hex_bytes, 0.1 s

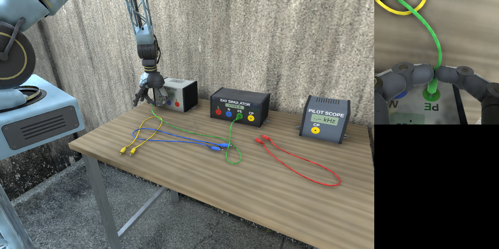R -183 453 1105, 0 100 8, -91 -3 42, 1, tips 0 -16 158, 30 106 170, 0 8 160, -30 106 171. Camera 489, -2 46 89, 100 5 0

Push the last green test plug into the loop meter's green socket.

7F98037FD800800800FFF80080080080081C7E98008008008008227EA
